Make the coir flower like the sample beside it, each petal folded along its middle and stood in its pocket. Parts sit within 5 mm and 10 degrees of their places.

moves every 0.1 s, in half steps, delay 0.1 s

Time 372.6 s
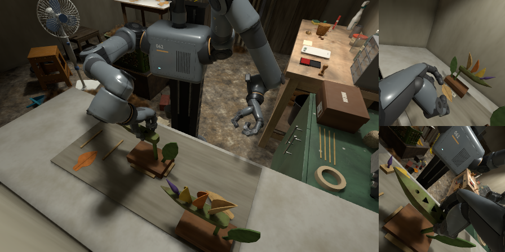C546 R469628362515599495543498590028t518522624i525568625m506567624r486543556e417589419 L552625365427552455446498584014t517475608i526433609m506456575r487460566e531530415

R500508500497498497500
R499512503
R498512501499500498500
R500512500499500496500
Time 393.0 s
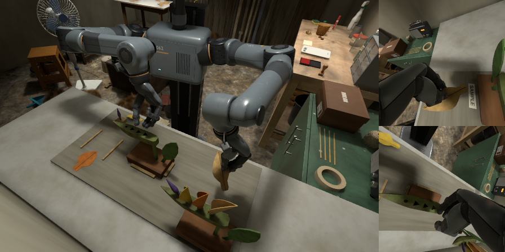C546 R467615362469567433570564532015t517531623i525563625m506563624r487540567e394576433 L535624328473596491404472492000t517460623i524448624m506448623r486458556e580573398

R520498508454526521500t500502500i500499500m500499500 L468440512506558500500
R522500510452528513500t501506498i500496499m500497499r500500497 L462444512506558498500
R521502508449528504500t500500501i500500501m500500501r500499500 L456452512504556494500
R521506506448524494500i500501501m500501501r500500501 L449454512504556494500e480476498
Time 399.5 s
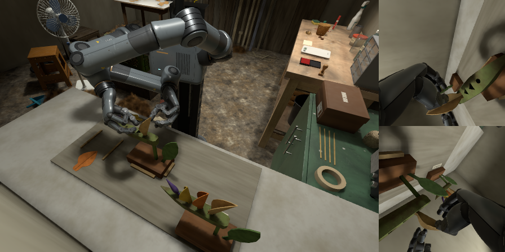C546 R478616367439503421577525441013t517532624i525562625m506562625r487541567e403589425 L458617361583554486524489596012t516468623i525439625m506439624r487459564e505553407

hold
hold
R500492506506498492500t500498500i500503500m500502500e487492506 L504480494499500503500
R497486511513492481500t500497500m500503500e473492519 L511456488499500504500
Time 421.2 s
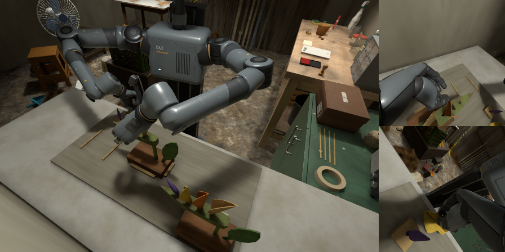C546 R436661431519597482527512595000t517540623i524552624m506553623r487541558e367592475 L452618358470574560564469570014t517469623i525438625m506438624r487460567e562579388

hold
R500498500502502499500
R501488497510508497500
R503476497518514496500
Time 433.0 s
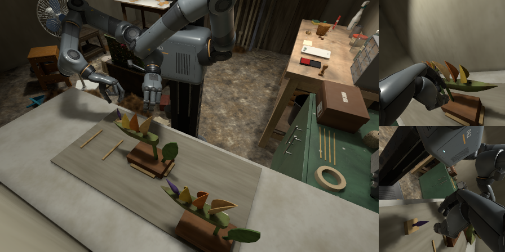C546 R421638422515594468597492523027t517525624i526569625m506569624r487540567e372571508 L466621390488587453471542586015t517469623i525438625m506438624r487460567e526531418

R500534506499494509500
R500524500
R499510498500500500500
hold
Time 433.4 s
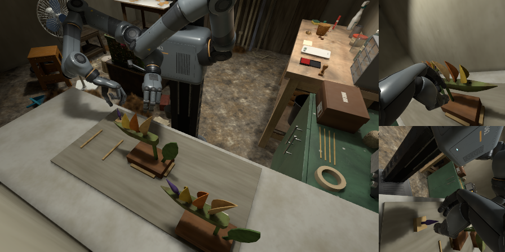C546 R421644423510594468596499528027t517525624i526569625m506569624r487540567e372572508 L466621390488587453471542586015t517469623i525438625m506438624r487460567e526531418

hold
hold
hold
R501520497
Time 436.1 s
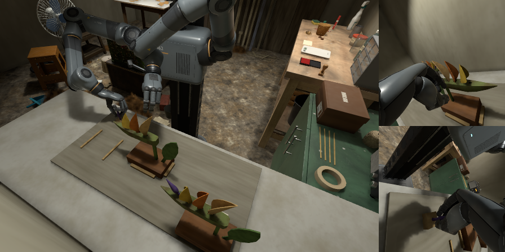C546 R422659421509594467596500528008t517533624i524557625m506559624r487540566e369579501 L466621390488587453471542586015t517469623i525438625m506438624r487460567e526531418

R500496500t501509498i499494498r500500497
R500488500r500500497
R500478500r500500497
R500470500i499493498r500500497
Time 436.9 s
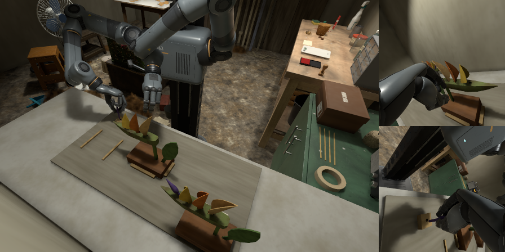C546 R422652421509594467596501528005t516535624i524556625m506558624r487541559e370576503 L466621390488587453471542586015t517469623i525438625m506438624r487460567e526531418

Rm500497499r500501499
Ri499493497
R502496499t502510497r500501499
R503482495497496499500
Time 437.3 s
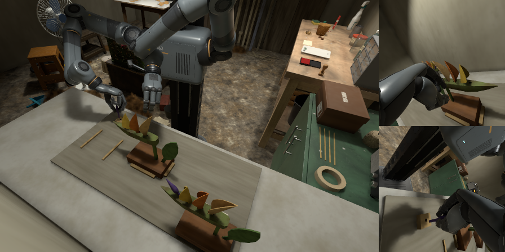C546 R422651421509594467596500528005t516535623i524555625m506558624r487542557e370576503 L466621390488587453471542586015t517469623i525438625m506438624r487460567e526531418

R503466489493490498500t502511497
R505450477487480498500
R510438465482472497500
R514432453479466494500i499492497e492508461
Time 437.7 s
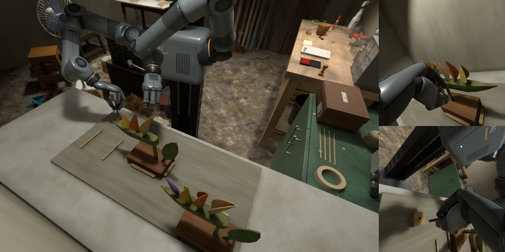C546 R423644418513592463593501536005t516535623i524556625m506558624r486543556e370576503 L466621390488587453471542586015t517469623i525438625m506438624r487460567e526530418

R517432442479462492500m500496499e489516440
R520438433479460488500
R521446428480460483500
R522454424481460479500
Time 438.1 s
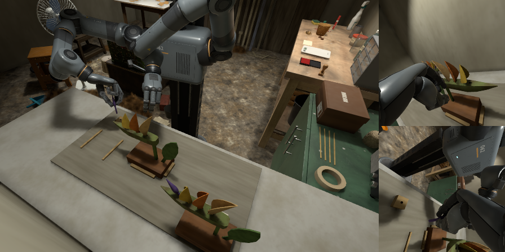C546 R427629405531584455580503560004t516535624i524555625m506558624r486543556e367580491 L466621390488587453471542586015t517469623i525438625m506438624r487460567e526530418

R522464424482462476500
R520476426484468476500
R520484433486472477500
R520492443490478482500
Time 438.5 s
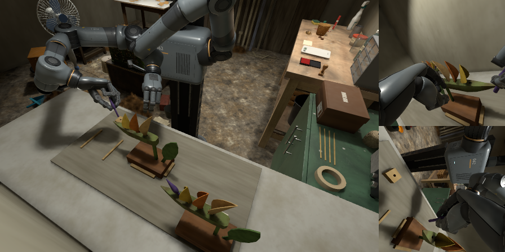C546 R432620389557570457560500580004t516535624i524555625m506558624r486543556e369589470 L466621390488587453471542586015t517469623i525438625m506438624r487460567e526530418

R517498455491484486500
R515506470493492492500
R514514485497498497500
R507510496
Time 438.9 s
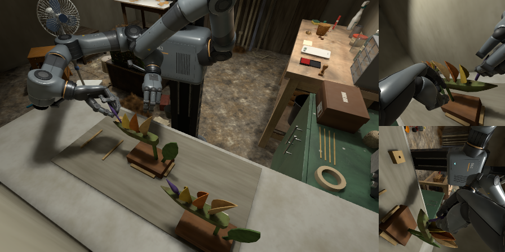C546 R437620379570561462548499588004t516535624i524555625m506558624r486543556e373594457 L466621390488587453471542586015t517469623i525438625m506438624r487460567e526530418

R502504499
hold
hold
R502502499499500496500
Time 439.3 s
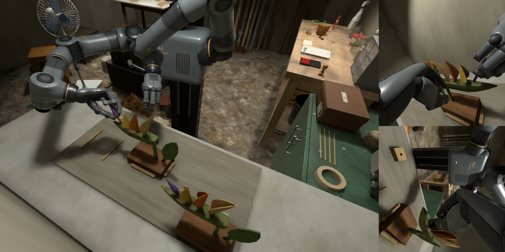C546 R438621378570560462548500588004t516535624i524555625m506558624r486543556e374595456 L466621390488587453471542586015t517469623i525438625m506438624r487460567e526530418

R504506499496498489500
R504510499495498485500
R504512499495498485500
R506510498495498491500
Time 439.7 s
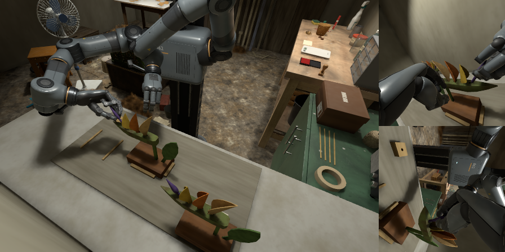C546 R438623378575553461547498588004t516535624i524555625m506558624r486543556e374598457 L466621390488587453471542586015t517469623i525438625m506438624r487460567e526530418

R508508498499500496500
R508508498499500498500
R507508496
R507508496
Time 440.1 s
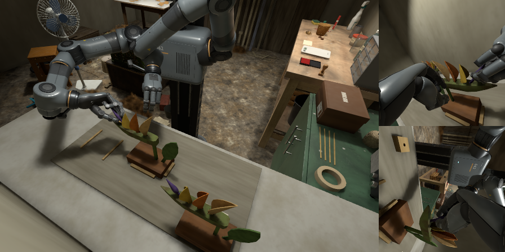C546 R440624377577550461546498589004t516535624i524555625m506557624r486543556e374600456 L466621390488587453471542586015t517469623i525438625m506438624r487460567e526530418

R507508496
R506508498
R506508498
R506506498
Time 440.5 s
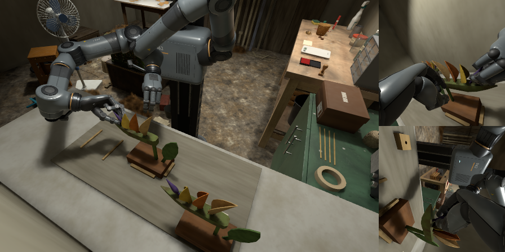C546 R441626376577550461547498589004t516535624i524555625m506557624r486543556e374601456 L466621390488587453471542586015t517469623i525438625m506438624r487460567e526530418

R504504499
Rt504511497i499491497m500497499 L500500500
hold
R502500499
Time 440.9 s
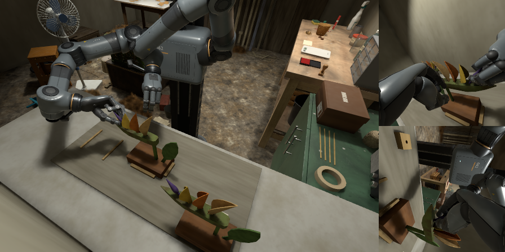C546 R442627376577550461547498588004t516535624i524555625m506557624r486543556e375602455 L466621390488587453471542586015t517469623i525438625m506438624r487460567e526530418

hold
hold
hold
hold
hold
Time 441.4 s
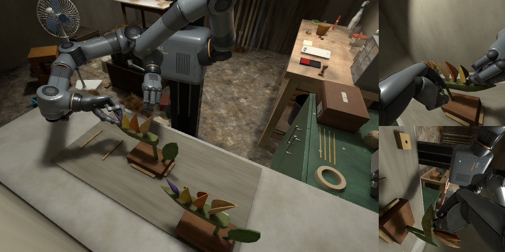C546 R442626376577550461547498588004t517535624i524555625m506557624r486543556e375601455 L466621390488587453471542586015t517469623i525438625m506438624r487460567e526530418

Rt501506498i500496498m500499499 Lt500506500i501494499m500494500
Rt499500500i500499500m500499500 Lt500512500i501488499m500488500
R500500500t500499500i500501500m500501500 Lt500511500i501489500m500489500
Rt501499500i500502500m500502500 Lm500493500
Rt501498500i500502500m500503500
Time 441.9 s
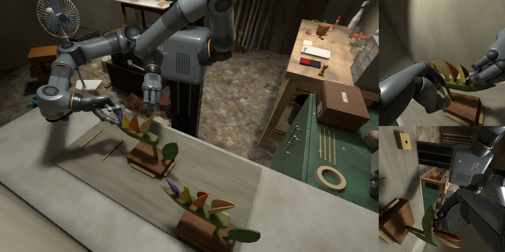C546 R442626376577550461546498589007t516533624i524556625m506558624r486543556e375601455 L466621390488587453471542586034t517478623i526427624m506428624r487460567e526530418

Rt501498500i500503500m500503500 Li500499500
Rt500492500i501511500m500508500r500499504
Ri501511499m500508500r500499505
R500500500i501508500r500499505
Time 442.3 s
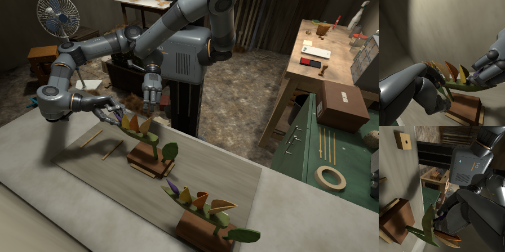C546 R442627376577550461546498589015t517530624i525561625m506562624r487542557e375601455 L466621390488587453471542586039t517481623i526425625m506425624r487460567e526530418

Rr500499505
Ri500501500m500501500r500499505
Rr500499504
hold
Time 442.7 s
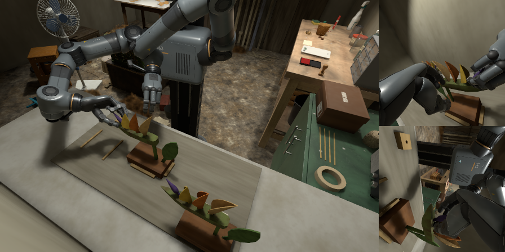C546 R442627376577550461546498589027t517525624i526569625m506568624r487541564e375601455 L466621390488587453471542586040t517481623i526425625m506425624r487460567e526530418

hold
hold
hold
R494492502 L509494501
R485480507 L522484503503500497500
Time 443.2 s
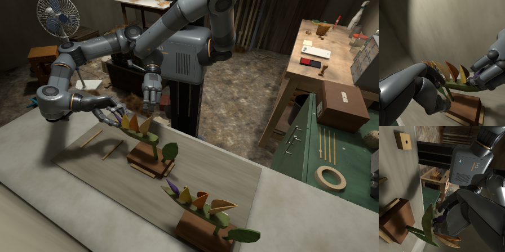C546 R441626376577550461546498589027t517525624i526569625m506569624r487540566e375601455 L466621390488587453471542586040t517481623i526425625m506425624r487460567e526530418

R475464514 L538478507507498496500
R463448522 L554476510508496493500
R455438536499502498500 L560482510511494490500
R451434550497504497500 L555492507511494490500
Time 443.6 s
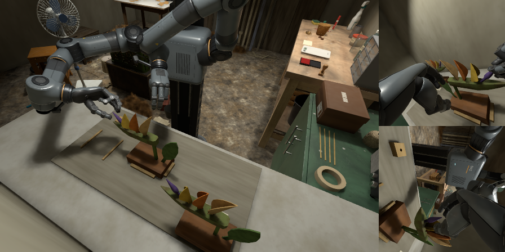C546 R435617380577550460547498588027t517525624i526569625m506569624r487540566e373598459 L476617392492590457471539587040t517481623i526425625m506425624r487460567e536528418

R451442562494506494500 L544502507511496490500
R452452574491508490500 L533506506510496493500
R458478579488512489500 L522506503507498496500
R470514577487516485500 L511504503
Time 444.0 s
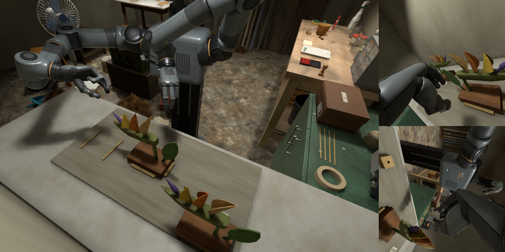C546 R424605394577543453552501585027t517525624i526569625m506569624r487540566e367591476 L485617393499593464471534589040t517481623i526425625m506425624r487460567e547528418

R485540564487514485500
R494552546488512489500
R499550530491508492500
R502542520494506496500
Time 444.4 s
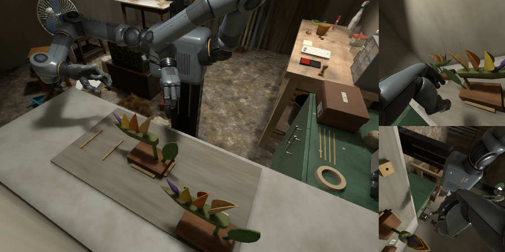C546 R421614407574531441561503579027t517525624i526569625m506569624r487540566e367583498 L486617394500594465471533590040t517481623i526425625m506425624r487460567e548529418

R502528512497504497500
hold
R501502502
hold
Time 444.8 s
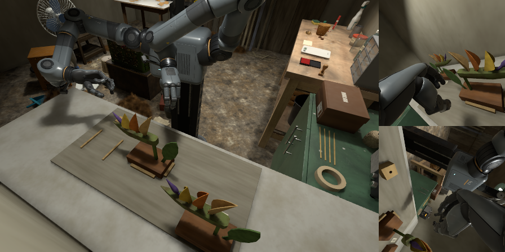C546 R421618409574528439563504578027t517525624i526569625m506569624r487540566e368580502 L486618393500594465471533590040t517481623i526425625m506425624r487460567e548528418

hold
hold
hold
hold
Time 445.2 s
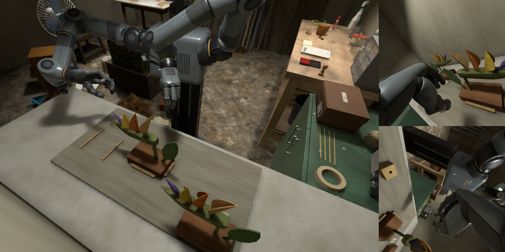C546 R421618409574529439563504578027t517525624i526569625m506569624r487540566e368580502 L486618393500594465471533590040t517481623i526425625m506425624r487460567e548528418

hold
hold
hold
hold
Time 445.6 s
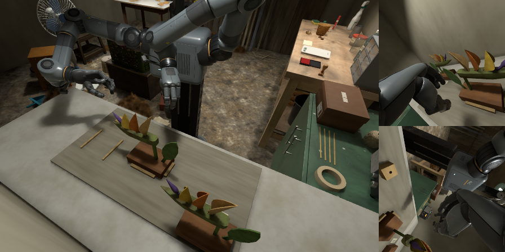C546 R421618409574529439563504578027t517525624i526569625m506569624r487540566e368581502 L486618393500594465471533590040t517481623i526425625m506425624r487460567e548528418

done
